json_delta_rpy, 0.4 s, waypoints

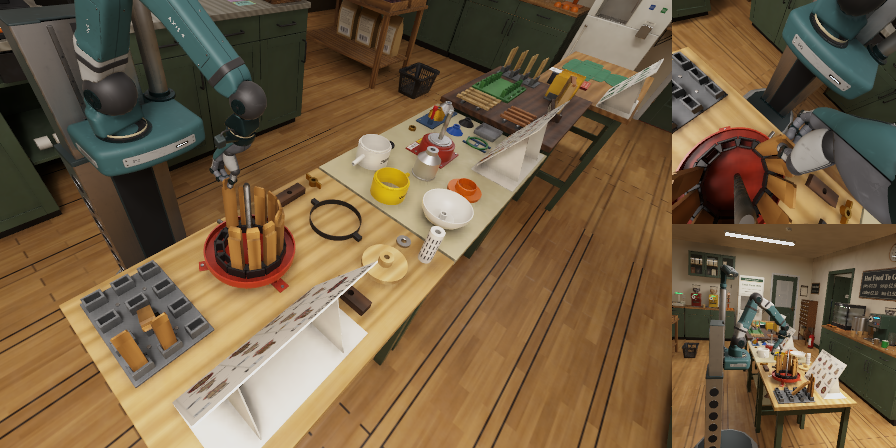R 418 90 1004, 38 -7 -92, -93 -5 -37, 3, tips 20 59 114, 23 76 101, 5 77 107. Base. Camera 989 -294 1585, -38 59 -71, 75 65 13

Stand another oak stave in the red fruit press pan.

{"arm": {"position": {"x": 5.8, "y": -5.3, "z": -22.7}, "rotation": {"roll": 0.0, "pitch": 0.0, "yaw": -0.8}, "grip": 0.00, "thumb": {"thumb_x": 3.2, "thumb_y": 12.8, "thumb_z": -9.9}, "index": {"index_x": -0.2, "index_y": -4.2, "index_z": -0.2}, "middle": {"middle_x": 0.0, "middle_y": -2.1, "middle_z": -0.3}}}
